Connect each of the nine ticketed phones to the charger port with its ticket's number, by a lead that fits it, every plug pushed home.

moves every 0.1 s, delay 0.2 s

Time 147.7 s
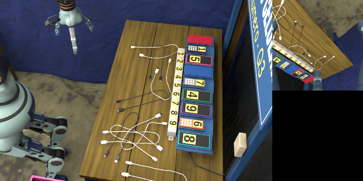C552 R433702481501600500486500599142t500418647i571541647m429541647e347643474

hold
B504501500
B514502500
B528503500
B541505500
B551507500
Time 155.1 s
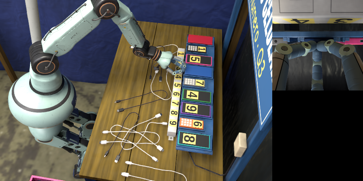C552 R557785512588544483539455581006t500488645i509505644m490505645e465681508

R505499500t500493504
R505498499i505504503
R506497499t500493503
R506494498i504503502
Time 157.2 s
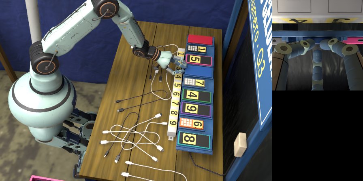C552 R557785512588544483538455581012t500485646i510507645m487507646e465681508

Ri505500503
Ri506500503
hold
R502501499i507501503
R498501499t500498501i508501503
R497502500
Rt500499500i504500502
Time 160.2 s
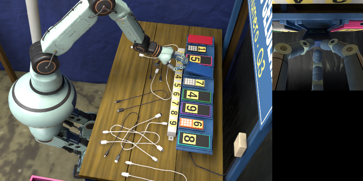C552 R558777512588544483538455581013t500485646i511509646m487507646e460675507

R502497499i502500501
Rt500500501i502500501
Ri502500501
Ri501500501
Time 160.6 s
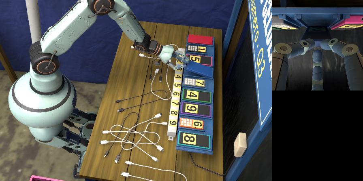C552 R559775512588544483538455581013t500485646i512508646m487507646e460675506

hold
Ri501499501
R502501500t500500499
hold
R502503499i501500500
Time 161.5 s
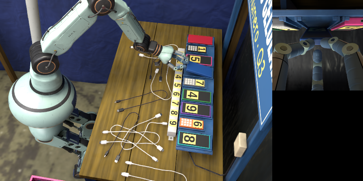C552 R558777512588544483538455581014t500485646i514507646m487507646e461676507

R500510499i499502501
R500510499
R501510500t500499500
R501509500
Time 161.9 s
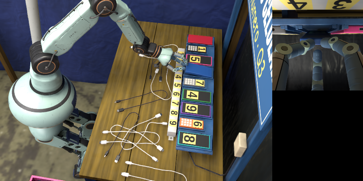C552 R557781512588544483538455581014t500486647i514507647m487507646e462678508

R502508499
R502507499
R502505499i498503500
R502504499
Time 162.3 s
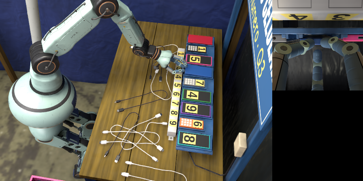C552 R557785512588544483538455581014t500485646i514507647m487507646e464680508

hold
R502501500i497503500
hold
hold
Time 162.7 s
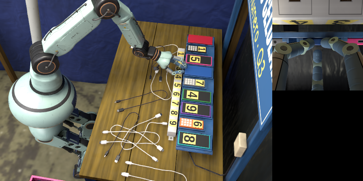C552 R557786512588544483538455581014t500485646i514507647m487507646e465681508

hold
R500499500
R497499500
R494499501
R491498502t500494500i506502500m495503500
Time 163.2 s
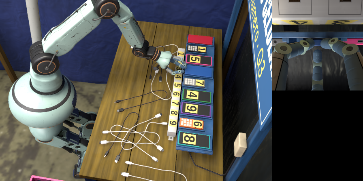C552 R557785512588544483538455581014t500485646i512509647m487507646e464681509

R485496503t500492500i508502500m493504500
R479494503
R470493504t500497500
R462493506i502500500
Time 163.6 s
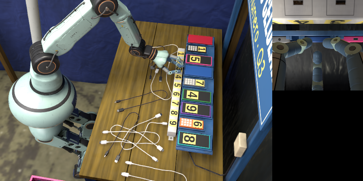C552 R549784514588544483538455581028t500477647i518511647m481511646e462678509

R455494508
R450495509
R448496509
R450497509499500500500
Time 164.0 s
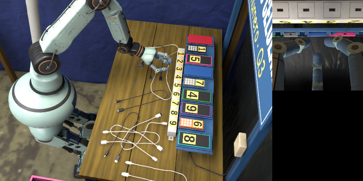C552 R531781517588544484537455581029t500477647i520511647m480511647e454671513

R454498508
R460499506
R468499505
R475499505
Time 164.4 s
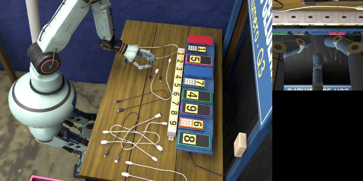C552 R509780521588544483537455581029t500477647i520511647m480511647e447668518

R486499503
hold
hold
hold
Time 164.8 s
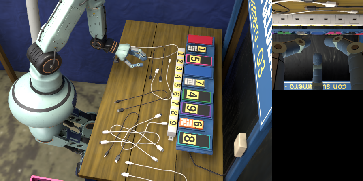C552 R504780522588544483537455581029t500477647i520511647m480511647e445667521

R500501500 B501500500
B510498500
B524496500
B537494500
B543493501
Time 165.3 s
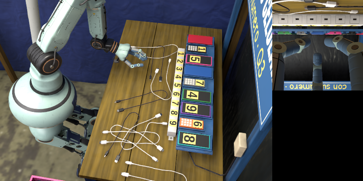C552 R508780522589543483537455581029t500477647i520511647m480511647e449667521

B538493501
B525495500
hold
hold
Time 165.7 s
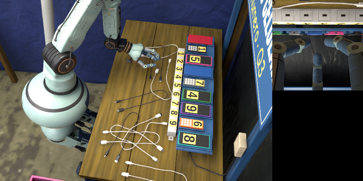C552 R525781522588544483538455581029t500477647i520511647m480511647e466667520

hold
hold
hold
hold
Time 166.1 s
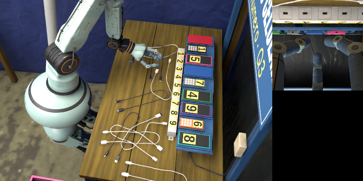C552 R524780522588544483537455581029t500477647i520511647m480511647e465667520

hold
R492496501
R485492502
R483489503
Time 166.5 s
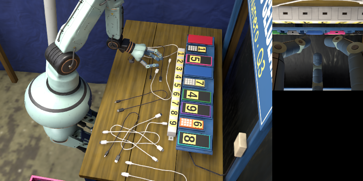C552 R523780522588544483537455581029t500477647i520511647m480511647e464666520

R486488504
R492492503
hold
hold
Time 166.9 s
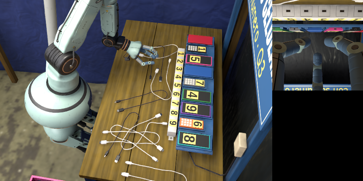C552 R518775523588544484537455581029t500477647i520511647m480511647e459662520

hold
hold
Rt500488500i510506500m490506500
Rt500476500i521512500m480512500
Rt500476500i521512500m479512500
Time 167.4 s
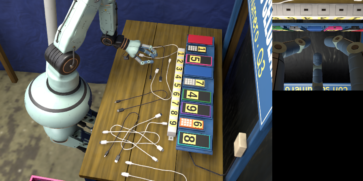C552 R518775523588544483537455581033t500475647i521512647m479512647e459662520

hold
hold
Rm497502500
hold
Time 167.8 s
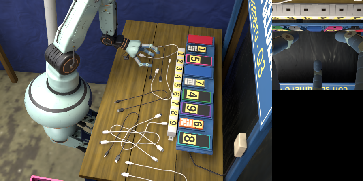C552 R518775523588544483537455581078t500452647i540523647m459523647e459662520

R501501502501500501500
R504504506504501502500
R509508512508501503500
R514511519513501505500
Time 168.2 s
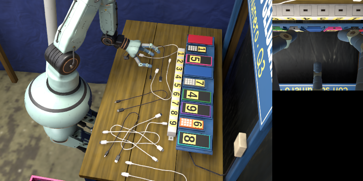C552 R518776524588545484539453580081t500451647i542524647m458524647e459662520

R519513525517501507500
R523513530519501509500
R527512534522500510500
R530510536524501512500
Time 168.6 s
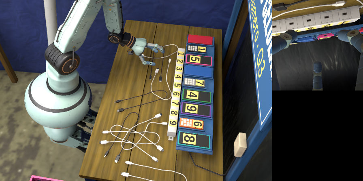C552 R526782535583556494545440566081t500451647i542524647m458524647e461663518

R532507536524501514500
R533502535523501516500
R533496529521501517500
R534491522519502518500
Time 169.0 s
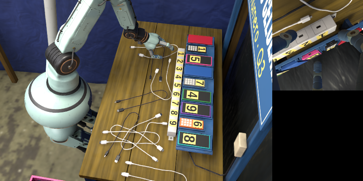C552 R542785553568571517561431539081t500451647i542524647m458524647e466665515

R533488511515503518500
R532485500511504519500
R530482489507506519500
R527478479503508518500
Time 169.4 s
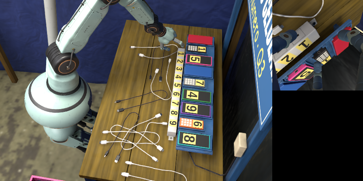C552 R554781556551581529578442523081t500451647i542524647m458524647e470667510

R524478469499510517500
R520477460496512516500
R517477454494513515500
R513476452492514513500
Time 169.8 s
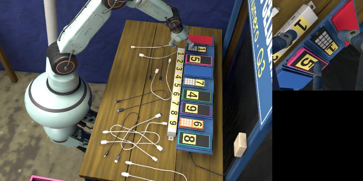C552 R564772543533591524593464510081t500451647i542524647m458525647e474668504

R510477453492514511500
R507477456492514509500
R504480461492512508500
R502484469493510506500
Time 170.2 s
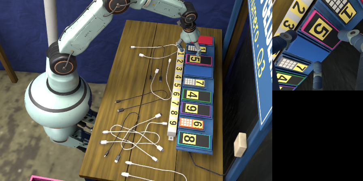C552 R568760520519598506598482491081t500451647i542524647m458525647e476669499

R501488477494508504500
R500492486496505502500
R500496494
hold
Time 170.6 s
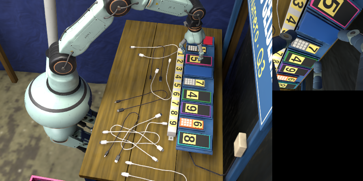C552 R568756511514599498597486482081t500451647i542524647m458525647e477670497

hold
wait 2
R499508500500500502500
R499517500
R500524500
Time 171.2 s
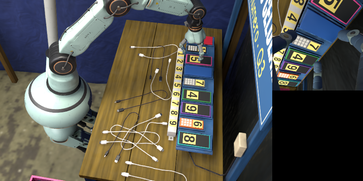C552 R568756510513599497597486482081t500451647i542524647m458525647e478670497

R500528500500500499500
R499529500
R499527500500501499500
R500522500
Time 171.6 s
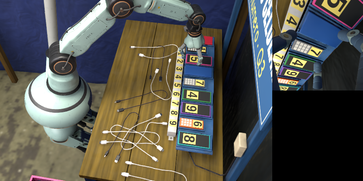C552 R568767510512599497598487482081t500451647i542524647m458525647e481673498

R500517500
R500509500
hold
hold
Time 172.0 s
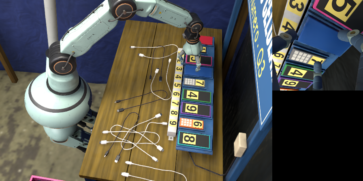C552 R568776510513599497597487481081t500451647i542524647m458525647e483676498

hold
hold
R501505499500499500500
R503510498
R504514497500499501500
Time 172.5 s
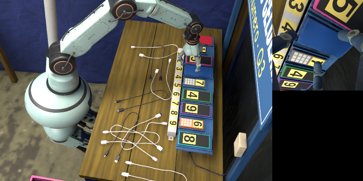C552 R568777510513599497597486482081t500451647i542524647m458525647e483676498

R503515497
R502514499
R500512500
R500510500
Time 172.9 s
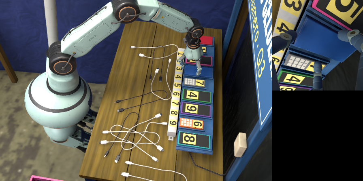C552 R569783509512599497598487482081t500451647i542524647m458525647e486679498

R500507500
R500505500
R500504500
hold
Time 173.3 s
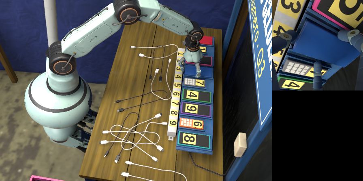C552 R569786509513599497598487482081t500451647i542524647m458525647e487681498

R500503500500500500500i501501500
hold
hold
R500501500
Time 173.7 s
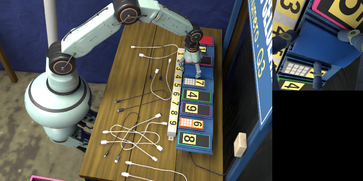C552 R569786509513599498598486482081t500451647i542524646m458525647e487681498

R501500500i502501501
R503500500
R504500499
R504500499
R503501500
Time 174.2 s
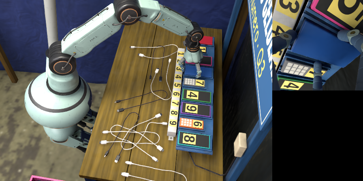C552 R570786509513599498598487482082t500450647i542524647m458525647e487681498

R502501500i502502500
Rt500503500
hold
Rt500504500
Ri503503501
R502500500500500501500t500505500
R502499500500500503500
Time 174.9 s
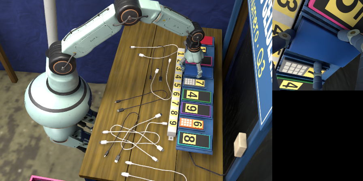C552 R571786509513599498598487482083t500449647i542524647m458525647e488682498

R503499500501500506500i503503500
R504498500501500508500t500505500i503503500
R504497500501500510500t500506499
R504496499502500512500
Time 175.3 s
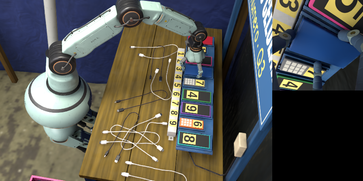C552 R571785509505600499598495482083t500449647i542525647m458525647e491686498

R504496499502500512500t500504499i496497499m504498499
R504497499502500511500t500508500i489493499m509495499
R504498500502501509500t500512499i484490498m514492498
R503498500501500507500t500511499i488493498m510494498
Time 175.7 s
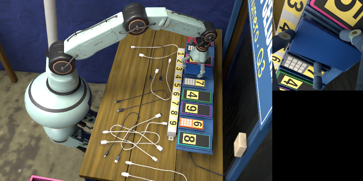C552 R571783509488599502598512483080t500449646i541524646m461523646e497697497

Rt500509499i493496499m506497499
Rt500506500i496498500m503499500
Rt500505500i498499500m501501500
Rt500512499i490495499m509496499
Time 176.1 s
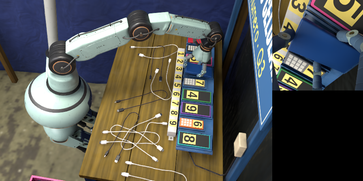C552 R572783509482598503597518483078t500448647i540523646m461521646e499702497

Rt500522496i479488495m520489495
Rt500529494i470483491m529484491
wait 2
R500501499
hold
R500500500
R499499500500501499500
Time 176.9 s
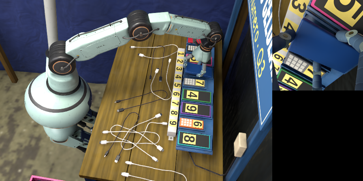C552 R572783509482598503597518483076t500450647i539522646m462521646e499702497

R499497500500501498500
R498494500499500495500
R497493500498500492500i470483489
R496492500498500490500
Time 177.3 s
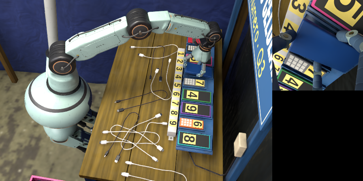C552 R571782509486599503597514482076t500451646i539523647m462522646e497697497

R497493501499500490500
R498495501499500493500
hold
hold
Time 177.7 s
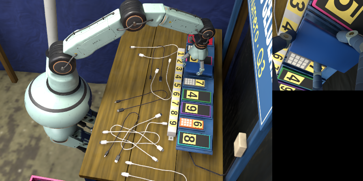C552 R570779509498600501598502482076t500451646i539523646m462522646e491686497

hold
Ri471482490m528484490
R499499499500497500500
R499500498500492500500
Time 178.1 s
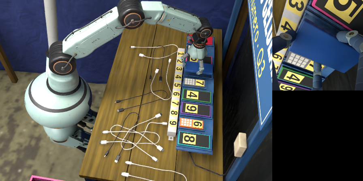C552 R570779509499600500598501482076t500451646i539523646m462521646e491686497

R500500496500486500500
R500500495500481500500
R501499495500477500500
R501499494500473500500
